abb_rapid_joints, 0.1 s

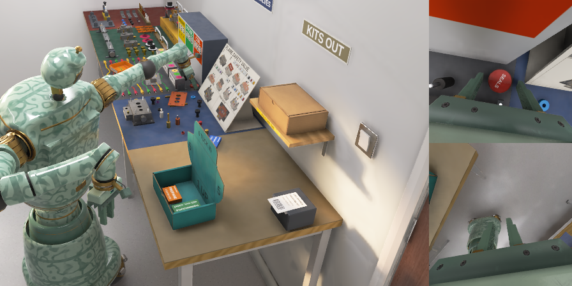R joints 126 50 -98 106 146 -122 95, 497 -252 992, -1 -7 -100, 6 -100 7, 26. L joints 157 94 -129 11 116 -86 -17, 199 898 876, 28 26 -92, 67 -74 0, 72. Torso joints 210. Base. Camera 1156 -985 1907, -33 76 -56, 91 42 4
T_ROB_R: MoveAbsJ [126.5,49.7,-97.9,106.4,146.3,-121.7,94.9], vmax, fine, tool0;
T_ROB_R: g_MoveTo 25.6;
T_ROB_L: MoveAbsJ [156.8,93.7,-129.3,11.2,116.1,-85.7,-16.9], vmax, fine, tool0;
T_ROB_L: g_MoveTo 72.0;
Set_torso [209.7];
Set_base [0.0,0.0,0.0];

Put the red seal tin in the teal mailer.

T_ROB_R: MoveAbsJ [126.7,49.7,-97.9,106.5,146.5,-121.8,95.0], vmax, fine, tool0;
T_ROB_L: MoveAbsJ [149.0,97.0,-119.7,16.9,113.9,-83.8,-15.2], vmax, fine, tool0;
Set_torso [208.8];
